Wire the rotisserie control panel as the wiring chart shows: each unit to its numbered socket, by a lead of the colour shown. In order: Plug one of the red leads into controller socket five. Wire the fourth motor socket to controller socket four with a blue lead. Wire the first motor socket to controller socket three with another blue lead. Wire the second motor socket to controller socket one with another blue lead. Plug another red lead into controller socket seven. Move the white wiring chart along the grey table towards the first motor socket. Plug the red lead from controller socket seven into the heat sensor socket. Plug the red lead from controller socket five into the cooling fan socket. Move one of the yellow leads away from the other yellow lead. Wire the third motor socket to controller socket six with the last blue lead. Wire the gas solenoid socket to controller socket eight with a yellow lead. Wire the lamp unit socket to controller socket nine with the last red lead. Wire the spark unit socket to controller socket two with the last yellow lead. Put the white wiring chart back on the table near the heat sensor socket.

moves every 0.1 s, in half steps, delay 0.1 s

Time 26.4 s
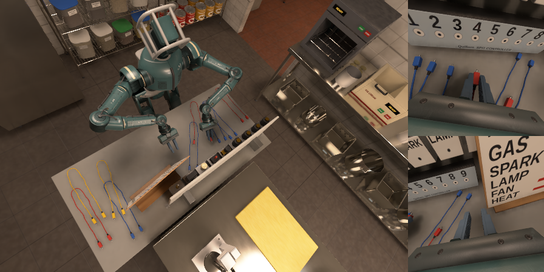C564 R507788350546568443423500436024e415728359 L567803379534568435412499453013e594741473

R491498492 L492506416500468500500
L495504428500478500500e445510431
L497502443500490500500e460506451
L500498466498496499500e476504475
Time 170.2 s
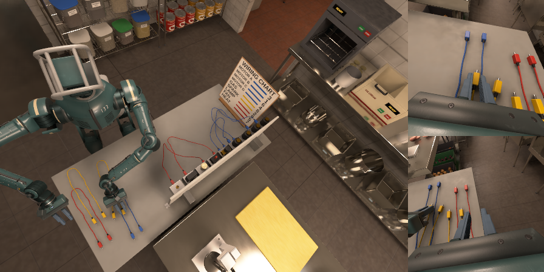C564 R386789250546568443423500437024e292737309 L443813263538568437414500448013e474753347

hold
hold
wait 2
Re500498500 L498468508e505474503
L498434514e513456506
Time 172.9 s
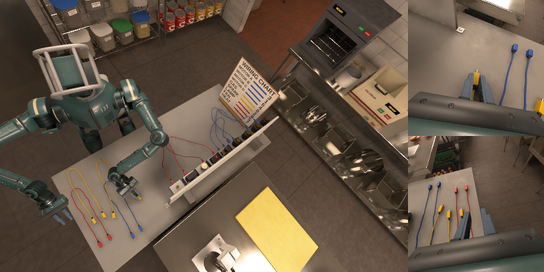C564 R386789250546568443423500437024e292736309 L462812283557568454437500422013e485750353

L500500500500500500511
hold
hold
hold
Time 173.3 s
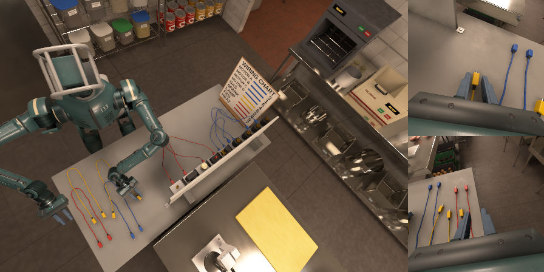C564 R386789250546568443423500437024e292736309 L462812283557568454437500422024e485750353

R496500498 L500496500
R483500485 L495474502
R468500474 L488452506
R464500470 L479446503500506500500
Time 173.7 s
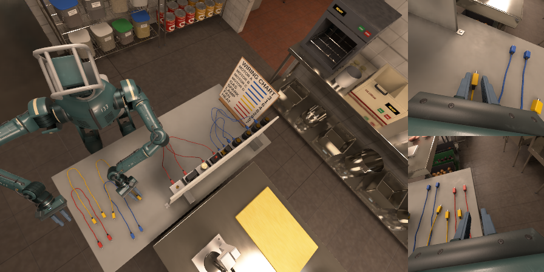C564 R383789248546568443423500437024e291736310 L462809283557568454437500422024e485749353

R466500473 L469450494500512500500e494468499
R479498483 L455466483500522500500e486476493
R492498494 L443476475500530500500e486484493
L436484472500534500500e486488493
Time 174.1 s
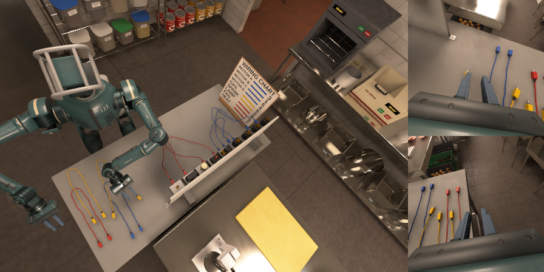C564 R377789243547568443423500437024e288738312 L454800281551568448429500430024e484743353

L434486471500534500500
L435486469500534500500
L435488469499534502500
L437496464499532502500
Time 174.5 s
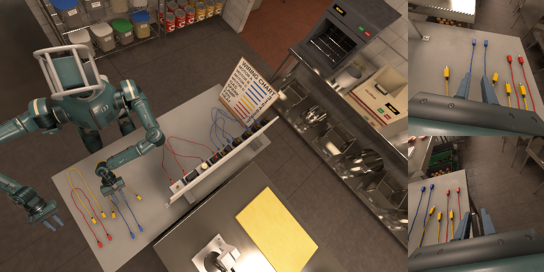C564 R377789243547568443423500437024e288738312 L440797275537568437413500450024e480742351

L443508457500526500500e468504483
L457522455500514500500
L473530459
L488524474
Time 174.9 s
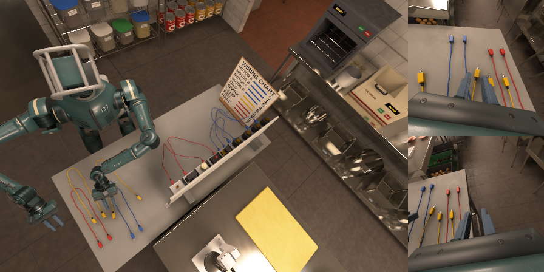C564 R377789243547568443423500437024e288738312 L429799266527569432407500464024e474743348

hold
hold
hold
hold
hold
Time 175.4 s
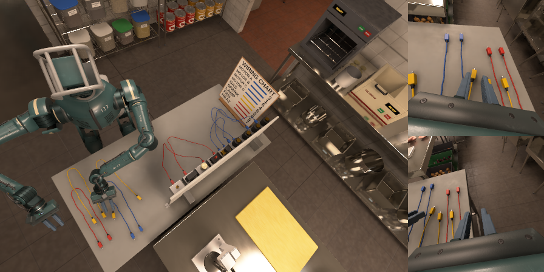C564 R378789243547568443423500437024e288738312 L428801264526568432407500464024e471746346

R502500501
hold
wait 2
L508518484500502500500
L516536470
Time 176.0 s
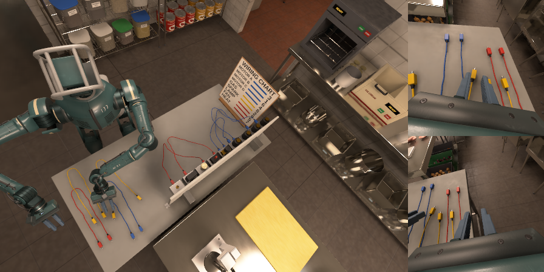C564 R378789244547568443423500437024e288738312 L428801264526568432407500464024e471746346

L515540472501502498500
L509534485
L504530491
L503528495
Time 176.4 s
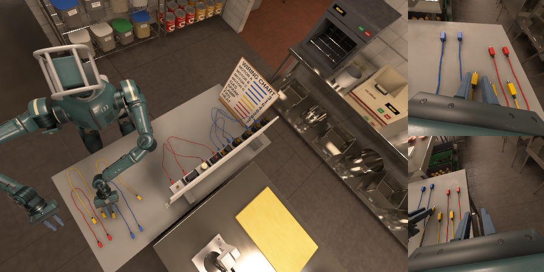C564 R378789244547568443423500437024e288738312 L431809259526568432406501465024e470751345

L501518498
hold
hold
L500500500500500500476
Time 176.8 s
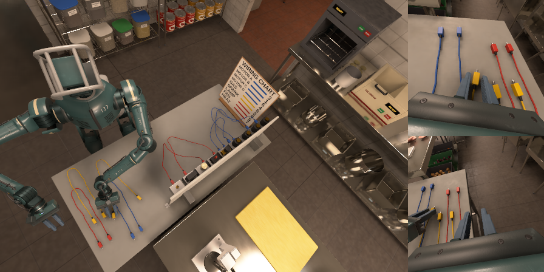C564 R378789244547568443423500437024e288738312 L431813258526568432406500465024e469753345

hold
hold
hold
hold
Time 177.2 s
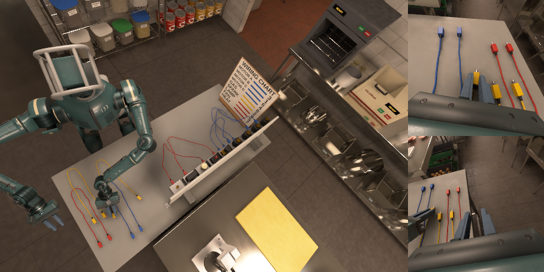C564 R378789244547568443423500437024e288738312 L431813258526568432406500465013e469753345

hold
L500474504e508478502
L503450508e513462506
L510454511500492500500
L516476512500484500500
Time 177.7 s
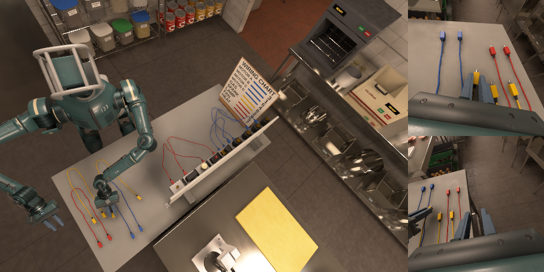C564 R378789244547568443423500437024e288738312 L431807259526568432406500465013e470749346

L521490512497480501500
L523498513499478502500
L524502514500478500500
L524504514500478500500
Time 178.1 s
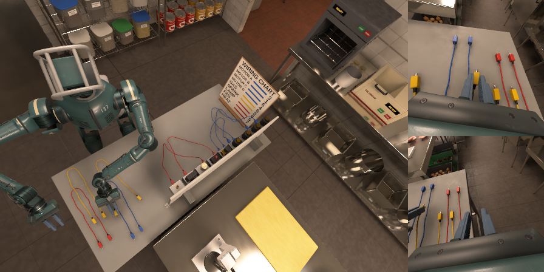C564 R378789244547568443423500437024e288739312 L436804262535568436413499451013e471748346

L524506516500478500500
L524504514500478500500
L521506512500478500500
L517510510500480500500
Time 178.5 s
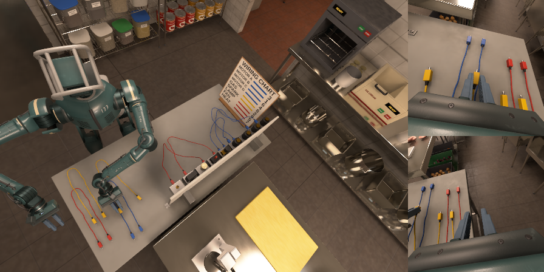C564 R378789244547568443423500437024e288739312 L441805265544568442421499439013e471749346

L514518509500488500500e495504497
L510524507
L505530504
L500530500
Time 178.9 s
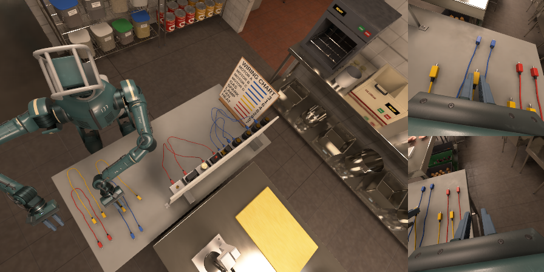C564 R378789244547568443423500437024e288738312 L444808267550568446427499432013e470750345

L499518497
hold
hold
hold
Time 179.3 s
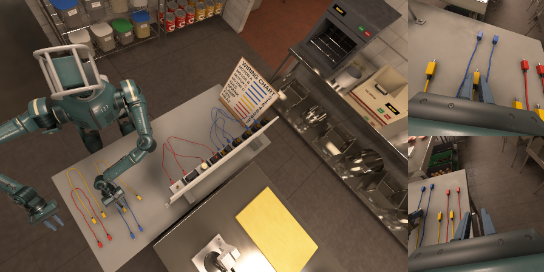C564 R378789244547568443423500437024e288738312 L444812267549568446427499432013e469753345

L500500500500498500511
hold
hold
hold
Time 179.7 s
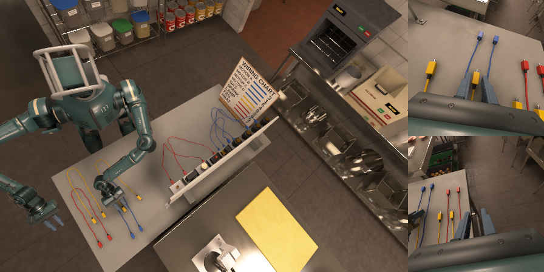C564 R378789244547568443423500437024e288738312 L444812267550568446427499431024e469753345

R513500491 L498486504
R536500475 L495464506
R558500461502500501500 L500450500500502500500
R574502451 L514448489
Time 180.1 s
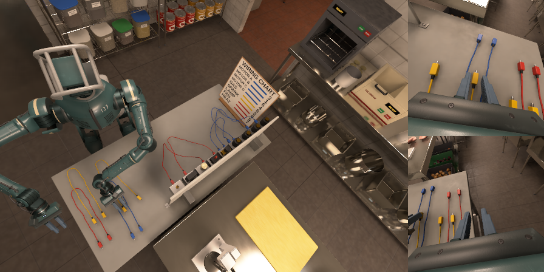C564 R383789240547568443423500437024e292737309 L443808267550568446427499432024e470751345

R581500445499502502500e591480452 L536462471501504498500e511476505
R584500444e595484458 L555484449501506498500e509490504
R582500444e595494463 L567500437500506500500e503506504
R582500444e597504468 L573506435502506501500
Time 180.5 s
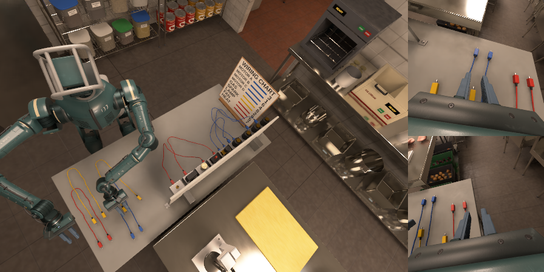C564 R402789227545569443422499437024e315733297 L454801258548568445425500434024e472748346

R582500444e599512474 L566504440500506500500
R582500444500502500500e602522480 L553502452500506500500
R573500448e594524489 L535502468
R560500457 L516502485
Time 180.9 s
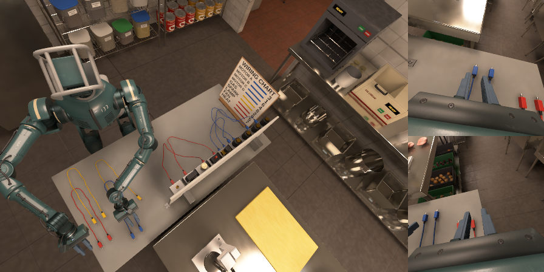C564 R417789217545569443422500438024e331736293 L465802248546569444422500437024e471750346

R538498471
R515500487
hold
hold
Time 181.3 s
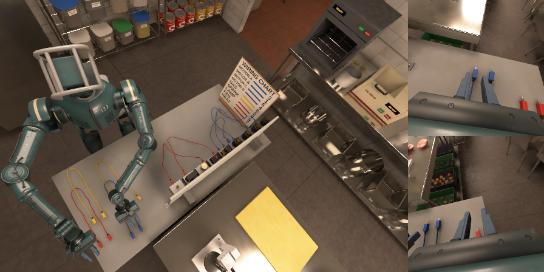C564 R424789212545569443422500438024e344740293 L465802247546568443422500437024e470751346

hold
hold
L512518484501502498500
L524536472499504497500
L521542474
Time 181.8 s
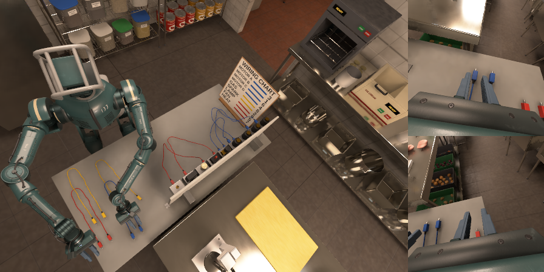C564 R424789212545569443422500438024e344740293 L467804245546568443422501438024e469752345

L512534484
L506532492
L504530495
L504518497
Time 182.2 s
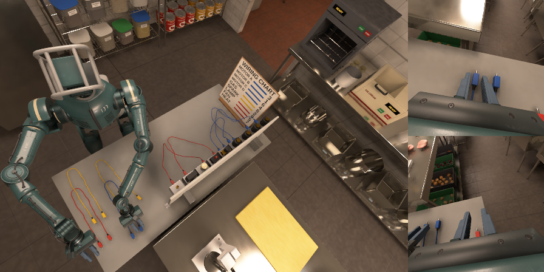C564 R424789212545569443422500438024e344740293 L470812241546568442421501438024e465758344

hold
hold
L499502502500500500476
hold
hold
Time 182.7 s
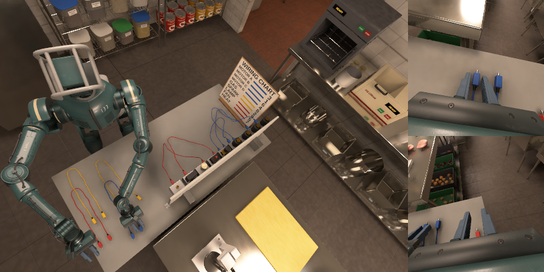C564 R424789212545569443422500438024e344740293 L470813241545568442421500439021e464760344

hold
hold
hold
L498476504
L492452512
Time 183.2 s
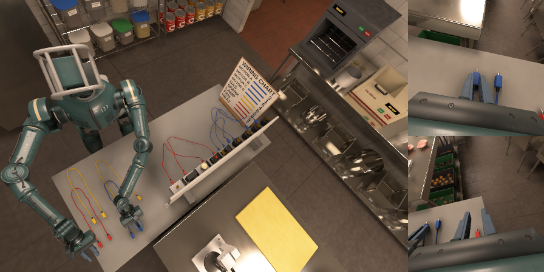C564 R424789212545569443422500438024e344740293 L470813241546567442421500439013e464760344

L483440523
L474448536e541454512
L463462555e545454521
R504502502 L453476575e543460520
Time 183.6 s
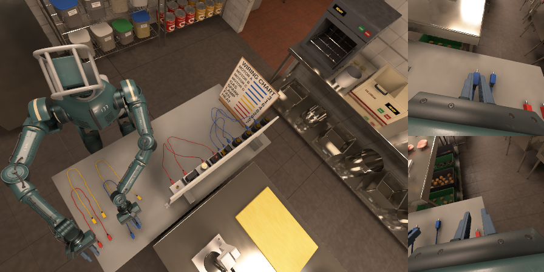C564 R424789212545569443422500438024e344740293 L467803246545567442421500439013e471752346

R520506518 L453484586e545468526
R539510538500502500500 L463484589e544472528
R558518556 L488484592501500503500e551472533
R568522563 L516484592501498503500
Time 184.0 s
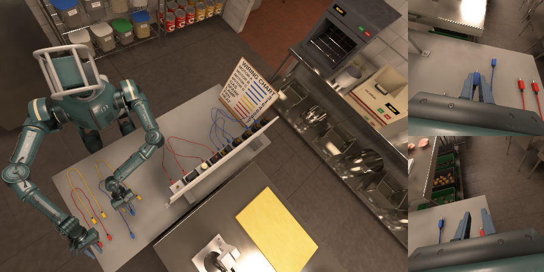C564 R428790216545569443421500438024e345739293 L458798263545567442421501439013e481744351

R570522566499502497500 L548484582
R570526566e547494509 L568486572
R572532558e558500512 L577488567502498501500
R572536549 L577490563
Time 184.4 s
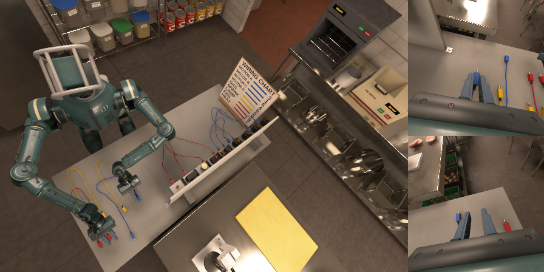C564 R443795229545568442420500439024e354737294 L466795281545568442421500438013e495740362

R562538533 L566490553502498501500e546488562
R547532518 L550492539
R526520506 L527496522
hold
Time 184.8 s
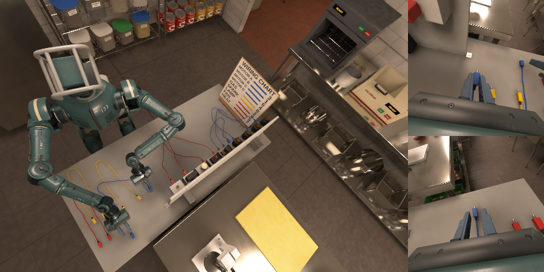C564 R456803237544568442420500439024e366741297 L479793292545569443422500438013e506738376

hold
hold
L500500500
R501502498
R508520488500504500500
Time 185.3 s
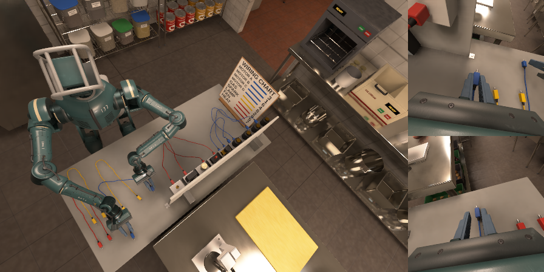C564 R457804237545568442421500439024e367742297 L481793293545569443422500438013e507738377

R514538480502508501500
R515540483
R510532489500504500500
R505528494
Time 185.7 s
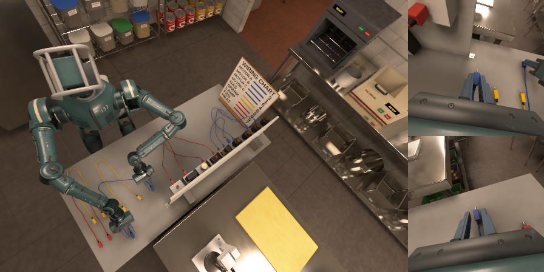C564 R459810234542569441418500442024e372748299 L481793293545569443422500438013e507738377

R502528496
R501518498
hold
hold
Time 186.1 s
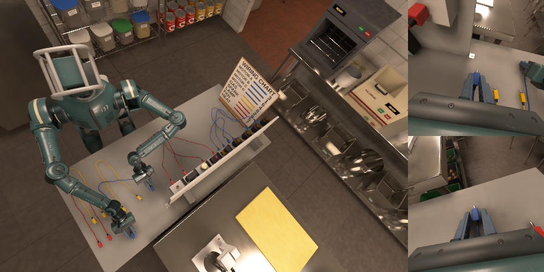C564 R460815233542568440418500443024e374753300 L480793293545569443422500438013e507738377

R500500500500500500476
hold
hold
hold
hold
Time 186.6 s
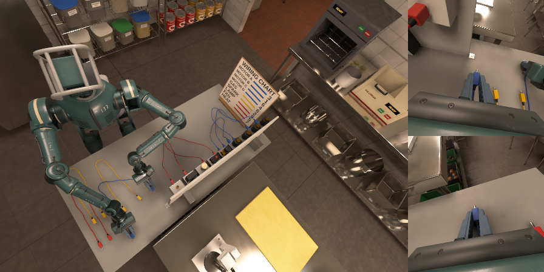C564 R460815233542568440418500443014e374753300 L480793293545569443422500438013e507738377

hold
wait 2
R497476507 L491480524500508500500
R491450514e477450492 L481458551500516500500
R478436523 L471442570498522499500
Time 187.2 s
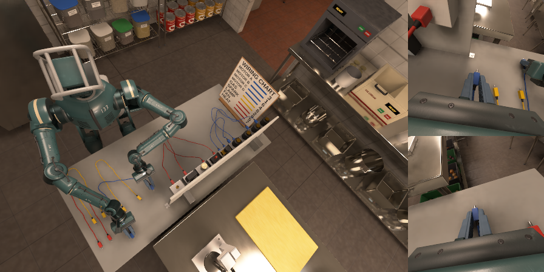C564 R459812234542568440418500443013e374751300 L479790297543569442419500441013e508737379

R465442532500502500500 L469440576498524499500
R445452542500504500500 L470448568501522498500e521476563
R430458555502506501500 L477458553501518498500e512478550
R421464560502506501500 L486476531500510500500
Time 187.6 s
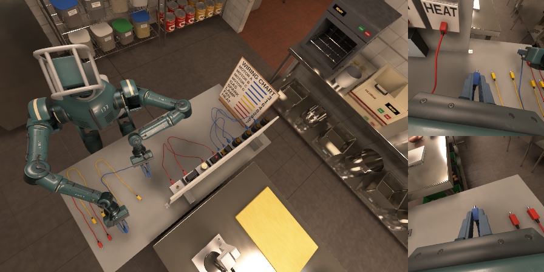C564 R448799243541568439416500445013e359734296 L473777313533568434410500456013e514731395

R421466560501506503500e425446500 L495492511
R422466558501506503500e427450505
R422466558500508500500e428458508
R421464560500508500500e428462512
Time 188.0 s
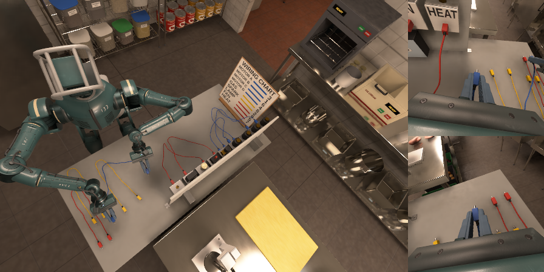C564 R434792254538568437414500448013e346726296 L472777314532568434410500457013e514731396

R421464560502508501500e428464517
R421464560502506501500e429468520
R421466560500506500500e427470523
R422466558500506500500
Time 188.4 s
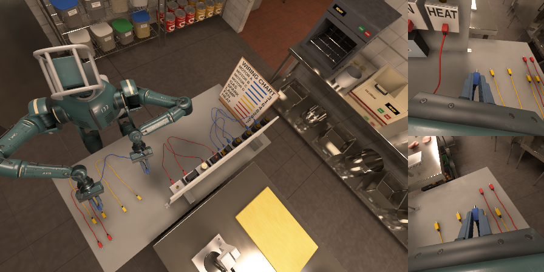C564 R417784267535568435412500452013e330718300 L472776314532568434410500457013e514731396

R424466557501508503500
R435470549501506503500
R449478538502504501500
R471488519500504500500
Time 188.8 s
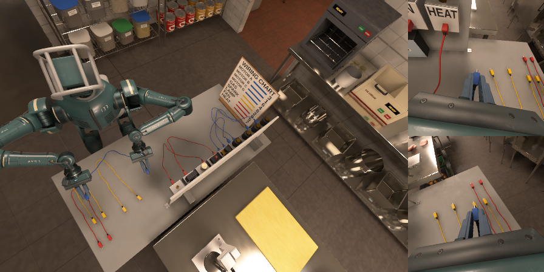C564 R401777279532568434410500456013e313714306 L472777314532568434410500457013e514731396

R490496506
hold
hold
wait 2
B500503502
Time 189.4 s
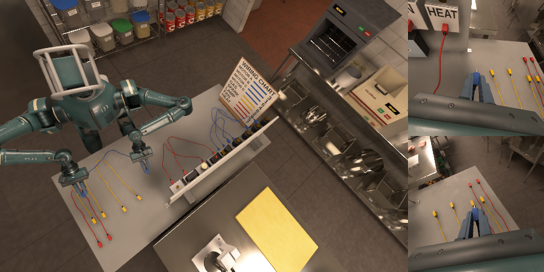C564 R400776280531568434409500458013e312714307 L472776314532568434410500457013e514731396

B499507505
L502500501 B499512509
B498516512
B498521516
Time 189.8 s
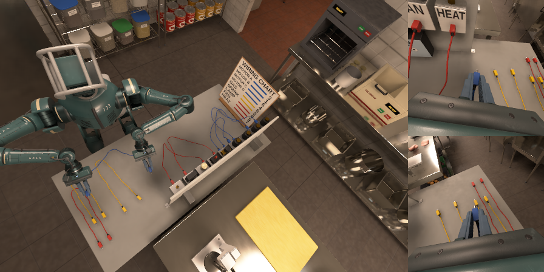C564 R405776282532568434410500456013e316714307 L477776317533568434411500455013e516731399

B497525519
B497529522
B497531524
B497534526
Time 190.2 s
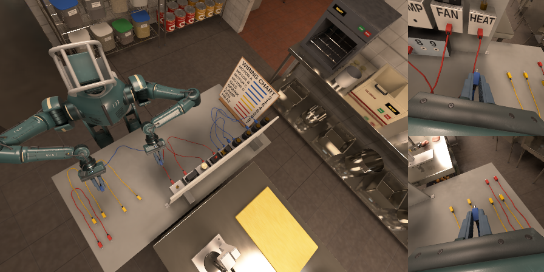C564 R422776289536568436413500451013e330714309 L491776329537568436413500450013e525731412

B496536527
B496537528
B495538528
B495538529
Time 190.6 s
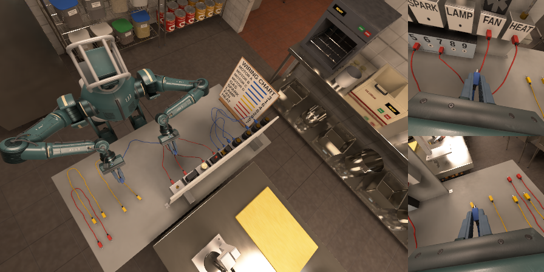C564 R444776301541568439417500444013e351714313 L510776346542568440418500443013e537731431

B496537528
B496536528
B496534526
B497532524
